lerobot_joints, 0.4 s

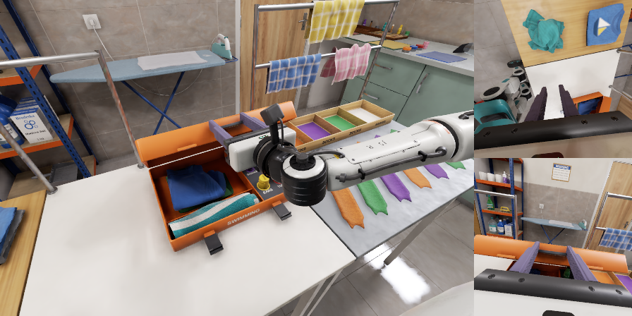R joints 89 59 -106 135 -6 -73 -80, 567 -200 1093, 99 5 -15, 5 -100 0, 70. L joints 78 86 -47 116 112 -103 -54, 354 355 1112, 14 -26 -96, 99 2 14, 31. Torso joints 382. Base. Head -24 40. Camera 149 -35 1360, 70 -31 -64, -41 -91 0
{"right_j1.pos": 89.1, "right_j2.pos": 58.6, "right_j3.pos": -105.9, "right_j4.pos": 134.6, "right_j5.pos": -6.5, "right_j6.pos": -72.9, "right_j7.pos": -80.5, "right_grip.pos": 55, "left_j1.pos": 78.4, "left_j2.pos": 86.1, "left_j3.pos": -47.1, "left_j4.pos": 116.1, "left_j5.pos": 112.5, "left_j6.pos": -103.0, "left_j7.pos": -53.6, "left_grip.pos": 24, "t1.pos": 381.9, "forward.pos": 0.0, "left.pos": 0.0, "turn_left.pos": 0.0, "pan.pos": -24.1, "tilt.pos": 40.0}

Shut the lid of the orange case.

{"right_j1.pos": 83.7, "right_j2.pos": 59.0, "right_j3.pos": -110.3, "right_j4.pos": 138.7, "right_j5.pos": -16.0, "right_j6.pos": -78.5, "right_j7.pos": -77.2, "right_grip.pos": 51, "left_j1.pos": 78.6, "left_j2.pos": 86.2, "left_j3.pos": -46.9, "left_j4.pos": 116.1, "left_j5.pos": 112.6, "left_j6.pos": -103.2, "left_j7.pos": -53.6, "left_grip.pos": 24, "t1.pos": 380.1, "forward.pos": 0.2, "left.pos": 0.1, "turn_left.pos": 0.0, "pan.pos": -24.0, "tilt.pos": 40.0}
